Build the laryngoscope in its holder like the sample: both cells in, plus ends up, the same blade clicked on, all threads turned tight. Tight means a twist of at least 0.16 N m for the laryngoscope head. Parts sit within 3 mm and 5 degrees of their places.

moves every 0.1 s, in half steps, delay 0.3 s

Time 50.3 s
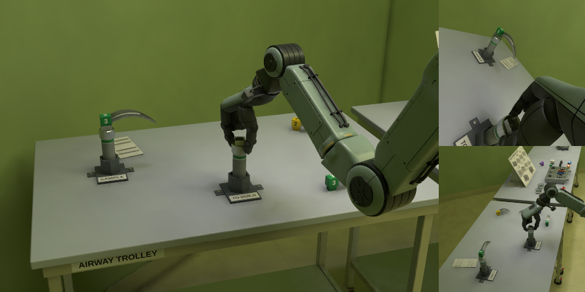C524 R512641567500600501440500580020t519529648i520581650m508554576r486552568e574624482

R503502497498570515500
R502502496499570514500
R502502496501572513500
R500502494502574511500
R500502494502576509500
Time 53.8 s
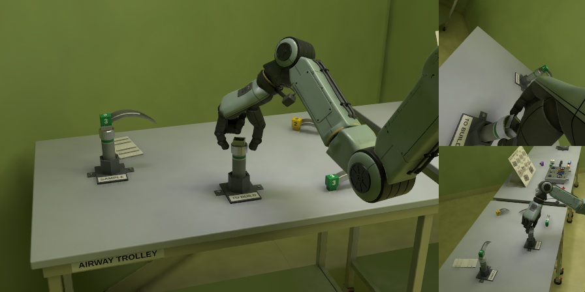C524 R511641567500598521400500501029t519523648i519589650m508553589r486548580e575621489

R504500502500428500500
R504500502500444500500t500502500i500497500
R501502501499472499500t500504500i500494500
Rt500504500
Rt500504500i501494500
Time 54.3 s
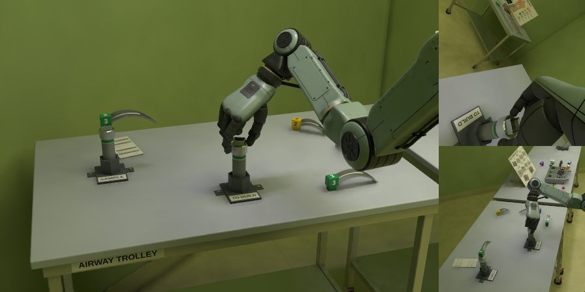C524 R512641567483596520424500435028t519523648i519589650m508553589r486548580e573612502

Rt500503500i501494500
R500500500500500500500t500501500i500497499
Rt501507499i501492498m500500498r500500498
R500500500500510500500t501514497i502486496m500500496r500500496
R499500499500536500500t501517496i502484496
R499500499500558500500i502484496m500500496r500500496
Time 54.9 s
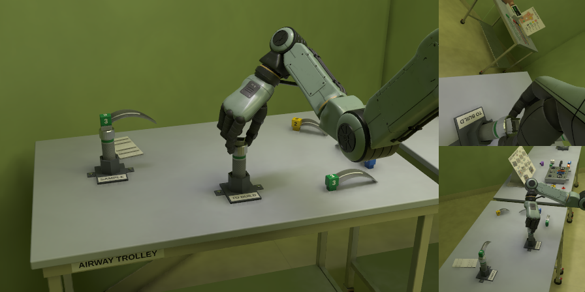C524 R512641567482597518429500429022t519527649i520582650m508553589r486548580e572609505

R497498497499572499500m500500496r500500497
R497500500496580498500t502516497m500500496r500500497
R496500501493580498500m500500496r500501497
R496498501492578500500
R497500503489576502500t503516496m500500497r500501497
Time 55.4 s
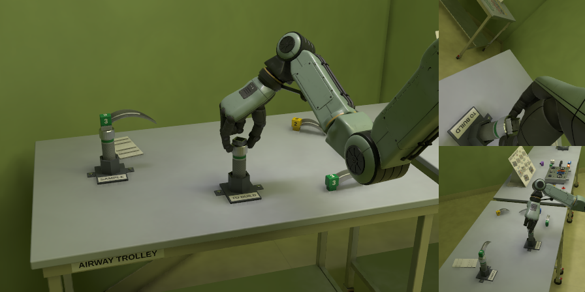C524 R512641567493597523405500470020t519528648i520581650m508553582r486548574e575616497

R500500503487574504500m500501497r500501497
R500498503486572505500
R500500503486574508500t503516497m500501498r500501498
R503500503487574509500
R504500502488572511500
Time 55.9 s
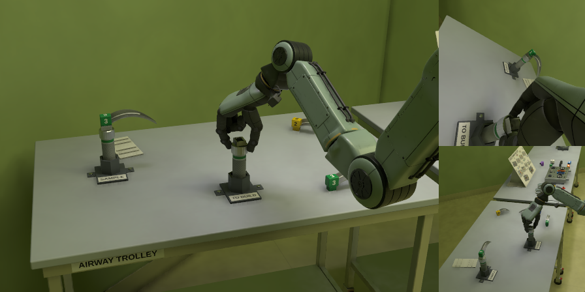C524 R511641567505599512409500542020t519528648i520581650m509554577r486550569e575623486

R504500502490572515500
R503500500491574517500
R503500500492572515500
R504502499497570514500
R503502497499570514500
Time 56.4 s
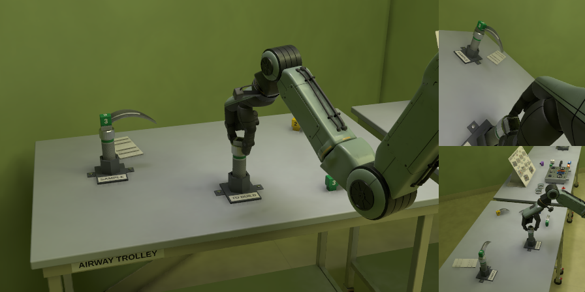C524 R512641567495600498458499591020t519529648i520581650m509554576r486551567e574625480

R502502496501572513500
R502502496501574513500
R500502494504574510500
R499502493504576507500
R497502494503578506500
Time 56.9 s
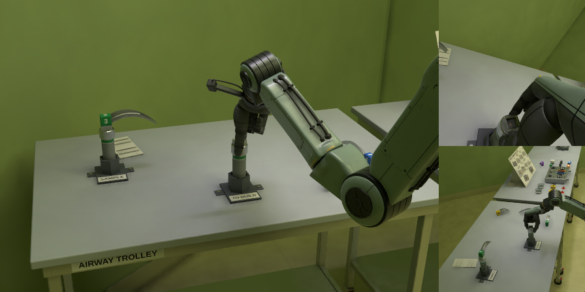C524 R512641567481598505526500597020t519529648i520581650m509554576r486551567e570625476

R496502496501572501500
R496500498499562499500t502512497i501488497r500501500
R496500498499538499500t501504499i501496499r500501500
R499498499t500499500i500501500r500499500
R501498499r500499500
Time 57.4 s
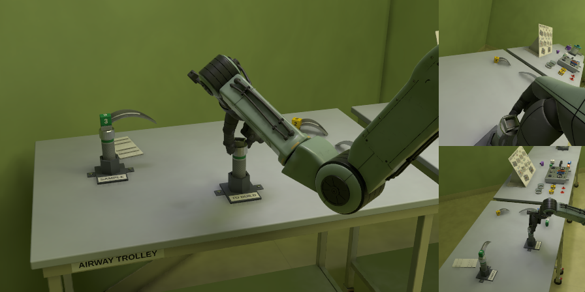C524 R512642567485596522582500557020t519529648i520581650m509554576r486551567e559620478

R500498500499494501500t500499500
R501500501499472501500i500501500
R503500503499448499500t500497500i499503500
R504500504497432497500t500496500i499504500
R504500504497424497500t500497500i500503500
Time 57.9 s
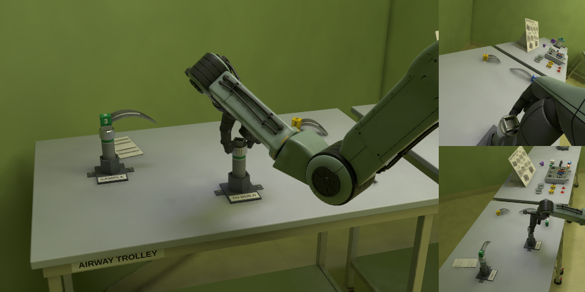C524 R512641567486597522585500552023t519526648i520583650m509554576r486551567e555617481

R501500504497422494500t500499500m500499506r500499505
R498500504498424491500i500501500m500498509r500497507
R498500504498426489500m500498509r500498509
R497500503499428487500m499500507r500499507
R497498503501430486500m499500505
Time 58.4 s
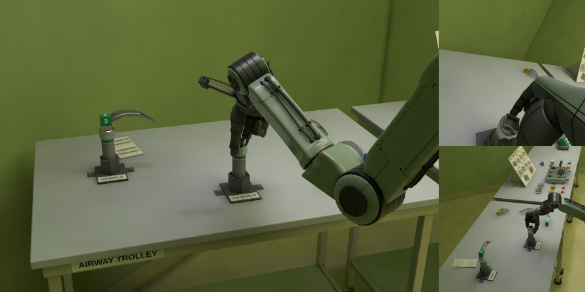C524 R512641567481598507534500594028t519523648i520588650m509553579r486550570e567624476

R496498501503430486500
R496500501505428485500r500500501
R494500500508426485500m500501501
R496500498509428486500
R497500497512428486500
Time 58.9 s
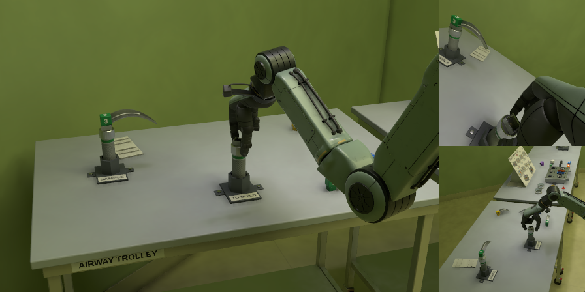C524 R512641567494600498467500594028t519523648i519589650m508552589r486548579e573625478

R499500496513426488500
R502500496514428492500
R500500497514428495500
R502500496513426496500
R503502497511426498500
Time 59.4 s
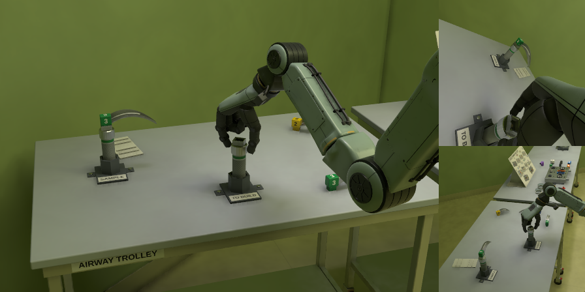C524 R511641567506599510413500550028t519523648i519589650m508552589r486548579e574623484

R504500499510424499500
R504500499507422502500
R504500502504420502500
R504500502501424501500
R504500502500432500500
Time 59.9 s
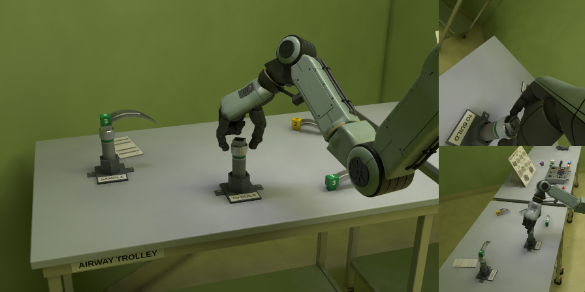C524 R511641567495597524402500480028t519523648i519589650m508552589r486548579e576620491

R503502500500454500500t500504500i500496500
Rt500505500i500495500
Ri500495500
R500500500t500504500i500495500
Rt500498500i500495500
